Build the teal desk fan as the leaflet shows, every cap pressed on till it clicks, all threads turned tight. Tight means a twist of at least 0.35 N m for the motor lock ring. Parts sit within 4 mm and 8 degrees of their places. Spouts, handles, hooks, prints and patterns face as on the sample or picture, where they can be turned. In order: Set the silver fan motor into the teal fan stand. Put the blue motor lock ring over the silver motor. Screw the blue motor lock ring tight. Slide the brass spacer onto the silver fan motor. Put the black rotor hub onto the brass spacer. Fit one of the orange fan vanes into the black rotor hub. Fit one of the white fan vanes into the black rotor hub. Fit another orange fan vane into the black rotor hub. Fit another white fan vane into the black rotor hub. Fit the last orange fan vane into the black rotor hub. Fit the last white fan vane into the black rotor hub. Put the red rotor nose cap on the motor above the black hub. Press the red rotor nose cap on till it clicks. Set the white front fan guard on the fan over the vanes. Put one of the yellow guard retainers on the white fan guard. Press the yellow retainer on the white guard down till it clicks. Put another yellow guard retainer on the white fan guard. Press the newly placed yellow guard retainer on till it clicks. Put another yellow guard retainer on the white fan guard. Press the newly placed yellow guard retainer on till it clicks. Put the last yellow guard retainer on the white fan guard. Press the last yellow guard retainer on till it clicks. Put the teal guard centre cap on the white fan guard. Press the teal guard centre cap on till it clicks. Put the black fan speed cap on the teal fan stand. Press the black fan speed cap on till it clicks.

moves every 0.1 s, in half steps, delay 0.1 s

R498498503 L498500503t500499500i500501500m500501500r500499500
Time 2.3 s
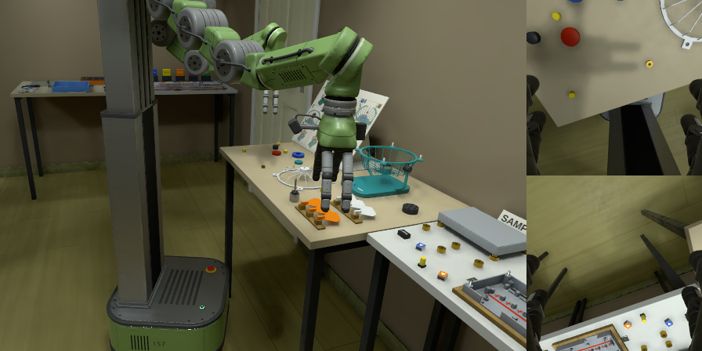C521 R536572433500600500502500600126t518426647i518574647m482574647r482426647e487519492 L510572630500600500498500400126t518574647i518426647m482426647r482574647e440535650

R497502518500492500500t500506500i500494500m500494500r500506500 L507502511500490500500t500494500i500506500m500506500r500494500
R495508539500480500500t500512500i500489500m500489500r500511500 L522504524500472500500t500488500i500512500m500512500r500488500
R496516570500466500500i500489500m500489500r500511500 L537510541500452500500t500488500i500512500m500512500r500488500
R497524596500452500500t500509499i500489499m500490499r500511499 L547518560500434500500t500491500i500511500m500511500r500489500
R493530616500440500500t500506500i500489500m500489500r500511500 L552524570500424500500t500494500i500511500m500511500r500489500
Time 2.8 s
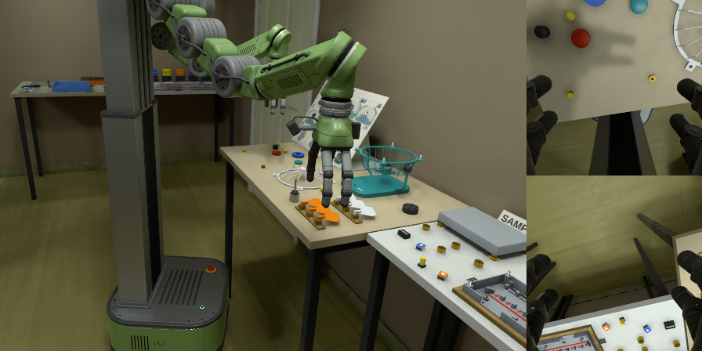C521 R535575445500600500479500598106t518439647i518561647m482561647r482439647e484533500 L517574637499600500530500404105t518561647i518440647m482440647r482560647e446538649

R492532625500434500500t500505500i500489500m500489500r500511500 L550526576500420497500t500495500i500511500m500511500r500489500
R492534628502434501500t500506500i500488500m500488500r500512500 L542526580501420498500t500495500i500511500m500511500r500489500
R493536626502434501500t500507500i500489500m500489500r500511500 L533522584501420498500t500494500i500511500m500511500r500489500
R493536626502432501500t500508500i500489500m500489500r500511500 L524520587501420498500t500492500i500511500m500511500r500489500
R492536628502432501500t500508500i500488500m500488500r500512500 L517518589501420498500t500492500i500511500m500511500r500489500
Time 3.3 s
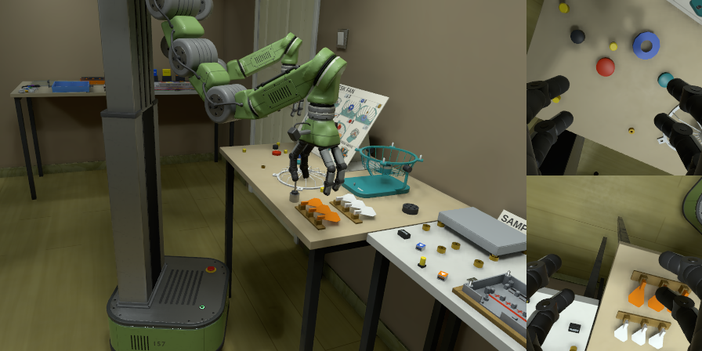C521 R534585477501600499428501569080t518449647i518544647m482545647r482456647e476550521 L528581658499600499585500448080t518552647i518456647m482456647r482544647e456545652

R490534627502432501500t500508500i500488500m500488500r500512500 L509514590501420498500t500491500i500512500m500512500r500488500
R492534628502432501500t500509500i500488500m500488500r500512500 L502510592501418498500t500491500i500512500m500512500r500488500
R493534626502432501500t500509500i500488500m500488500r500512500 L495508592503418500500t500491500i500512500m500512500r500488500
R493536626502434501500t500510500i500488500m500488500r500512500 L487506591503420500500t500490500i500506500m500506500r500495500
R494534619502436501500t500512500i500494500m500494500r500506500 L481502587503420500500t500488500i500505500m500505500r500495500
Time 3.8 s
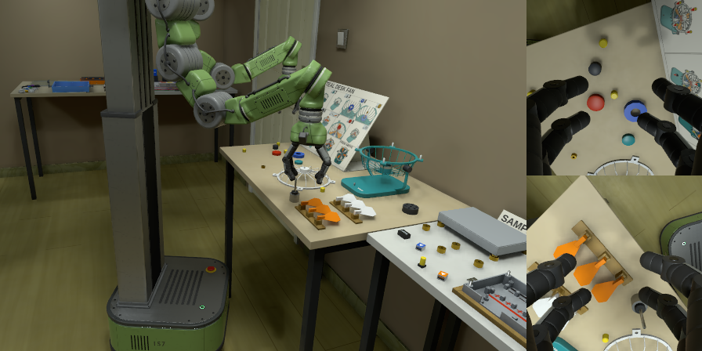C521 R532594510500600499401500516049t518462647i518527647m482527647r482473647e466558539 L528584682500600500598500519050t518538647i518472647m482472647r482529647e460549658

R493532614502440501500t500512500i500494500m500494500r500506500 L477500586500420500500t500488500
R493526594503450500500t500512500 L472500585500420500500t500495499i500510498m500510498r500489498
R496520570503462500500t500504499i500490498m500490498r500510498 L468498584503420500500t500486495i500525491m500525491r500475491
R497512540503478500500t500514495i500476491m500476491r500524491 L465498581503420500500t500496499i500504499m500504499r500496499
R498504516t500501500i500499500m500499500r500501500 L462498579502420501500t500500501i500493502m500493502r500507502
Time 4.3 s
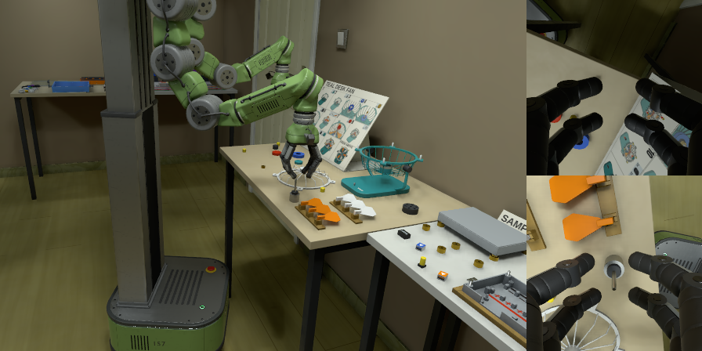C521 R531600532500600500403500476021t518477645i518514645m482515645r482486645e460562547 L521584704500600500561500579016t518521644i518489642m482489642r482511642e461549665

Rt500510498i500492497m500492497r500508497 L458500577500418500500
R498498499500500500500t500497502i500514504m500513504r500486504 L457502575500420500500
L455506574502420501500
Rt500495502m500510503r500490503 L455512571502422501500
L462514559502432501500r500501500
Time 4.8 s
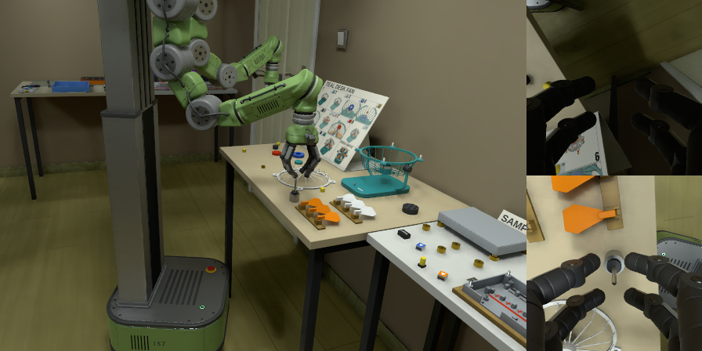C521 R531600532500600500403500475024t518479646i518520646m482520646r482480646e460562547 L510586724500600499493501600035t518526647i518475647m482475647r482525647e460551673

L470512542502448501500
L480508525502468501500
hold
L497498500
hold
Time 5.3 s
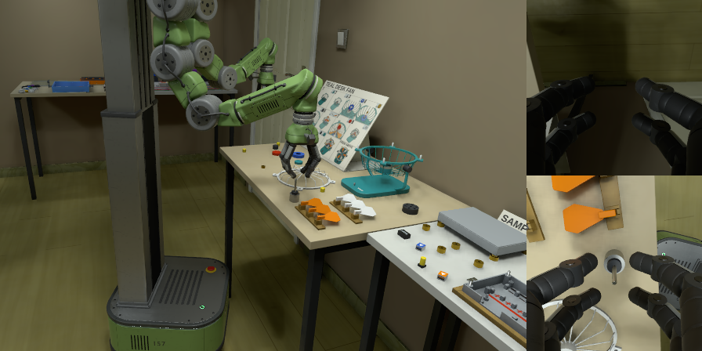C521 R531600532500600500403500475027t518478647i518521646m482521647r482479647e460562547 L506588730499600500467500595035t518526647i518475647m482475647r482525647e460552676

hold
R498500499
hold
L497498498
hold
L497496498
hold
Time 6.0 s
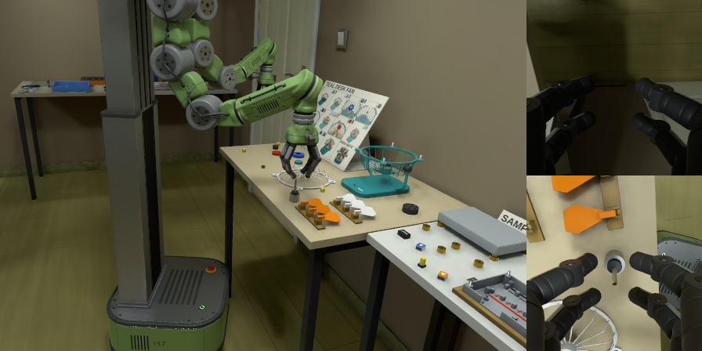C521 R531600532500600500403500475027t518478647i518521646m482521647r482479647e460562547 L506588730499600500468500595035t518526647i518475647m482475647r482525647e459552675

hold
R495514514t500503500i500498500m500498500r500502500
R492532527t500505499i500493499m500492498r500508498
R490544525t500502500i500499500m500498500r500502500
R495546514i500500501
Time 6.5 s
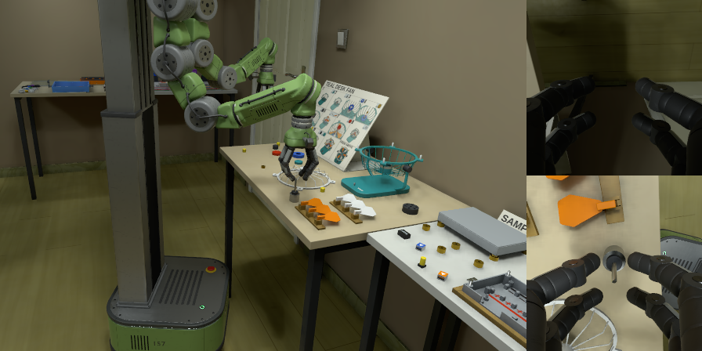C521 R530607536500600500403500475020t518482646i518518646m482517646r482483646e457564548 L506587730499600500468500595035t518526647i518475647m482475647r482525647e459552675

R498546506
R498546499
R497544498
R498538499
R498522499
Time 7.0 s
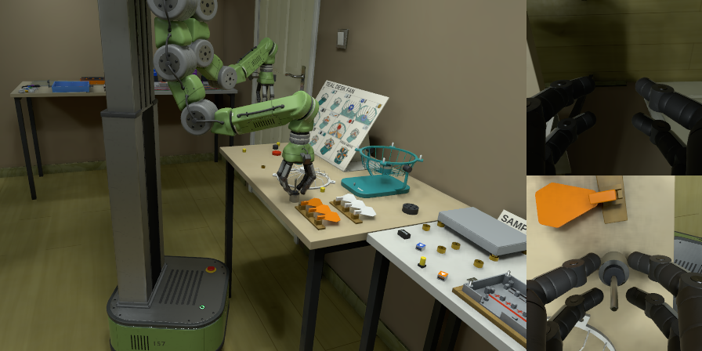C521 R530617537500600500403500476023t518481647i518520647m482519647r482481647e455566548 L506587730499600500468500595035t518526647i518475647m482475647r482525647e459552675

hold
hold
hold
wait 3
R497498498
hold
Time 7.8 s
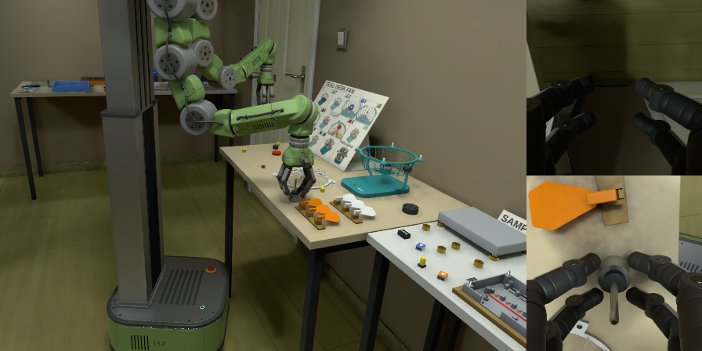C521 R530618537500600500403500475023t518481647i518520647m482519647r482481647e455566548 L506587730499600500468500595035t518526647i518475647m482475647r482525647e459552675

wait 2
R499502502t500505500i500494499m500495500r500505500
R499504502
R500504500t500505500i500494500m500495500r500505500
Rt500501500i500499500m500499500r500501500
Rt500504499i500494498m500494498r500506498
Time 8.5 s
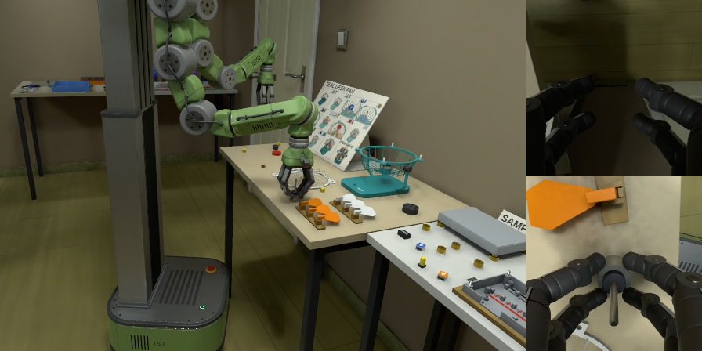C521 R530619537500600500403500475012t518486647i518514647m482514647r482486647e455566549 L506587730499600500468500595035t518526647i518475647m482475647r482525647e459552675

Rt500508497i500488495m500488495r500512495
Rt500512495i500483493m500483493r500517493
Ri500486494
R498492499
R498484499m500488495
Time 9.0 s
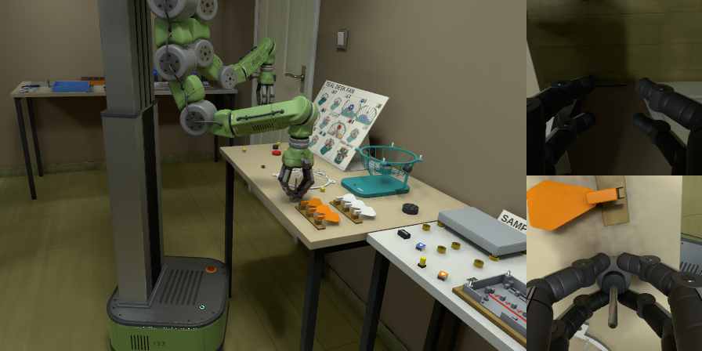C521 R530619537500600500403500475004t519490645i518510645m482509645r482490645e455566549 L506587730499600500468500595035t518526647i518475647m482475647r482525647e459552675

R504468495
R510452490500498500500
R527426475500496500500
R540406465500494500500
R550396458500492500500
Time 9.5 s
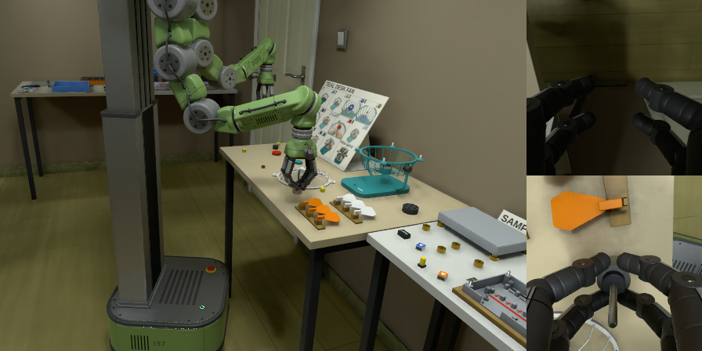C521 R534607533500600500404500474004t519490645i518510645m482509645r482490645e462562546 L506587730499600500468500595035t518526647i518475647m482475647r482525647e459552675

R554398456500492500500
R556400454500494500500
R551404456500494500500
R541420463500494500500
R528442474
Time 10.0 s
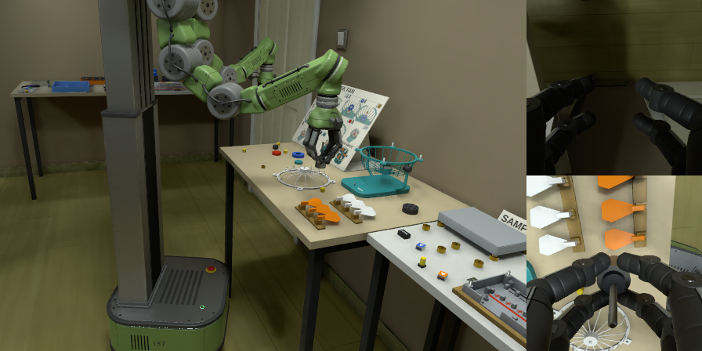C521 R548582523500600500405500468004t519490645i518510645m482509645r482490645e479545540 L506587730499600500468500595035t518526647i518475647m482475647r482525647e459552675

R514468485500498500500
R504486495
hold
hold
hold
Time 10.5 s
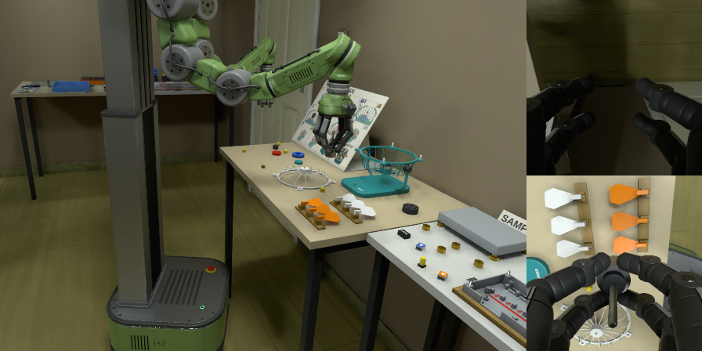C521 R551576520500600500406500466004t519490645i518510645m482509645r482490645e482541539 L506587730499600500468500595035t518526647i518475647m482475647r482525647e459552675

hold
Re499492502 B498496500
Re493486502 B493485500
B486470500
R493500489501500498500 L493494489501500498500 B480458500
B478453500
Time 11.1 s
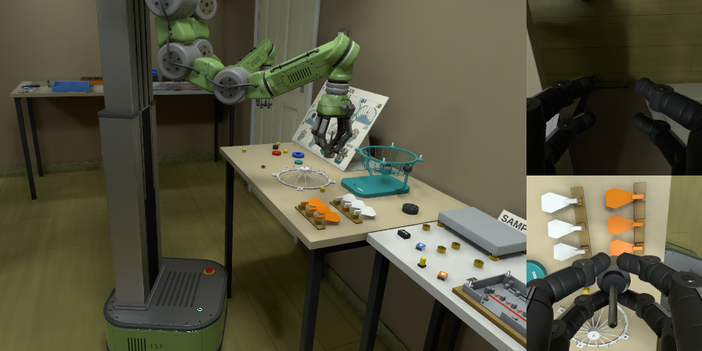C521 R548576514499600499406499466004t519490645i518510645m482509645r482490645e476540529 L503589724499600499468501595035t518526647i518475647m482475647r482525647e454552664

B479455499
B483464499
B490479500
B498493504
R507494521 B505498512
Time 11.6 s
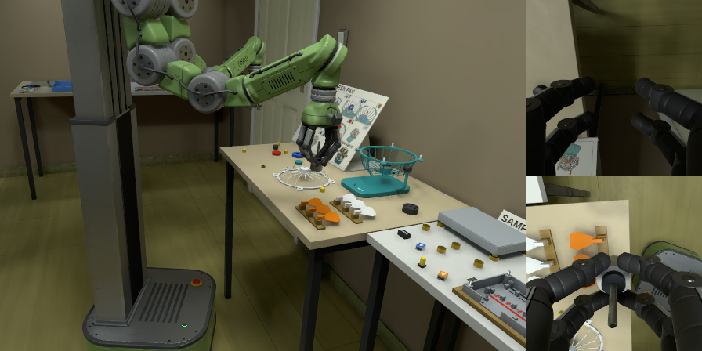C521 R537576492500600501406501467004t519490645i518510645m482509645r482490645e469540514 L492586702500600501468499595035t518526647i518475647m482475647r482525647e447552650

B510495525
B515489538
B518483550
B522479559
B525477568
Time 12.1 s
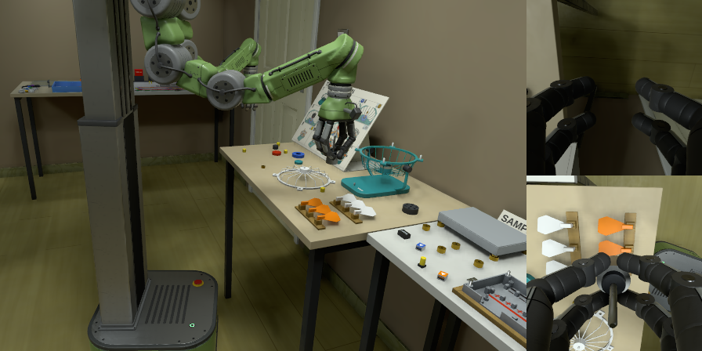C521 R557576509500600500412500453004t519490645i518510645m482509645r482490645e485540517 L481587709500600500454500589035t518526647i518475647m482475647r482525647e443552649

Ri501487494m501489495r501513494 B528476574
B529476579
L498504506 B530476579
B530476579
B528477575
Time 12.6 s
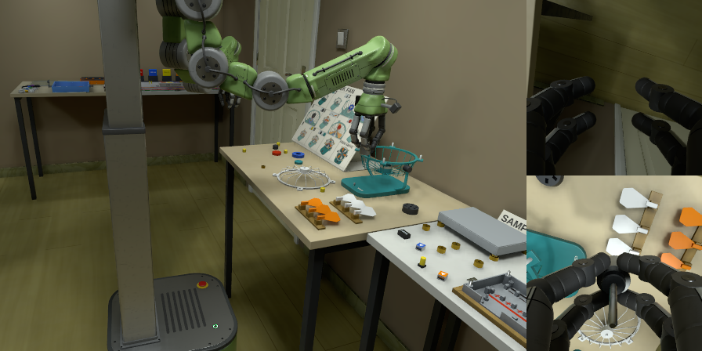C521 R583576538500600500426500433004t519490645i518510645m482509645r482490645e514540530 L460588714500600500434500575035t518526647i518475647m482475647r482525647e438552645

B526479569
Ri501487494m501489495r501513494 B523481561
Ri501487494m501489495r501513494 B519483551
Ri501487494m501489495r501513494 B514487539
Ri501487494m501489495r501513494 B509491527
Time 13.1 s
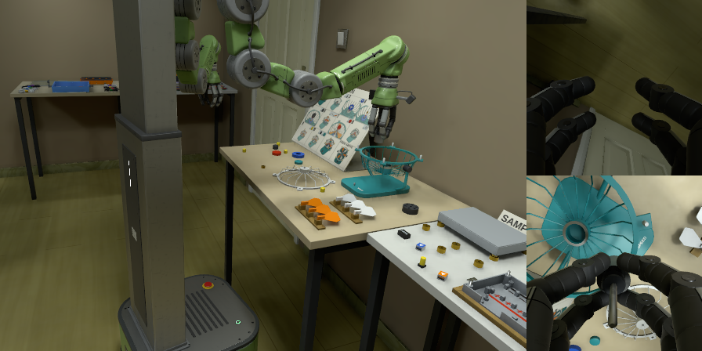C521 R600576569500600500443500418004t519490645i518510645m482509645r482490645e532540544 L440587713500600500419500558035t518526647i518475647m482475647r482525647e434552641

Ri501487494m501489495r501513494 B505496514
Ri501487494m501489495r501513494
Rt499509496i501487494m501489495r501513494
Ri501487494m501490495r501513494
Ri501487494m501490495r501513494
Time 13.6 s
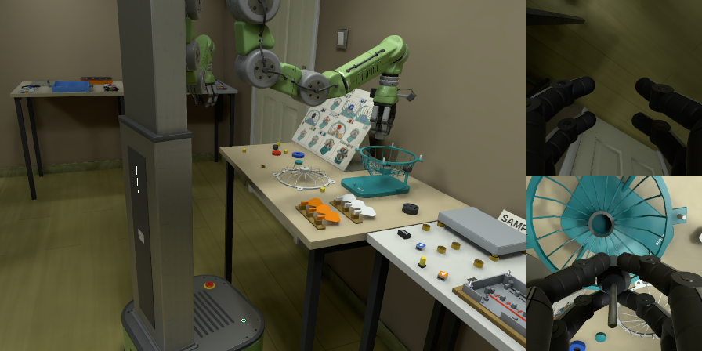C521 R601576574500600500446500416004t519490645i518510645m482509645r482490645e534540546 L437587712500600500417500555035t518526647i518475647m482475647r482525647e434552640

Ri501487494m501489495r501513494
Ri501487494m501489496r501513494
Ri501487494m501489496r501513494
Ri501487494m501489496r501513494
Ri501487494m502489495r501513494
